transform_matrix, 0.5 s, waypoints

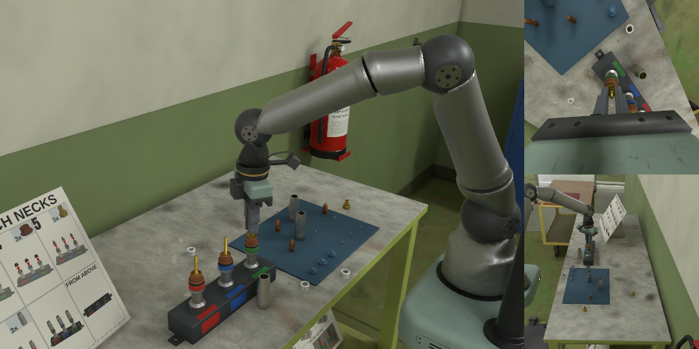R 440 308 973, 0 0 -100, -86 52 0, 11. Base. Camera -137 1035 1525, 55 -72 -42, -79 -61 2
matrix: -0.517 -0.856 0.003 0.440 -0.856 0.517 0.004 0.308 -0.005 -0.001 -1.000 0.973; gripper: 0.011
base: 0.000 0.000 0.000

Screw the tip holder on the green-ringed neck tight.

matrix: -0.517 -0.856 0.000 0.439 -0.856 0.517 0.002 0.307 -0.002 0.001 -1.000 0.973; gripper: 0.024
